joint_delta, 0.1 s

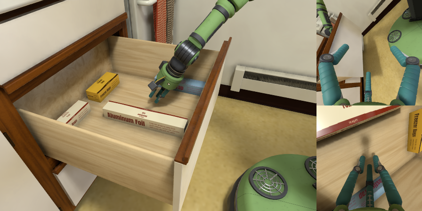R joints 5 60 -42 77 -155 39 -24, 403 -529 45, 36 -32 -87, 77 -42 48, 23. L joints 26 27 -46 66 -73 88 -131, 342 53 155, -48 -80 -36, -73 59 -35, 102. Torso joints 584. Camera 629 80 547, -28 -71 -64, -92 38 -3

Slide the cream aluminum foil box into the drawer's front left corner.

R532526422433573264340500 L500500500499500500500500
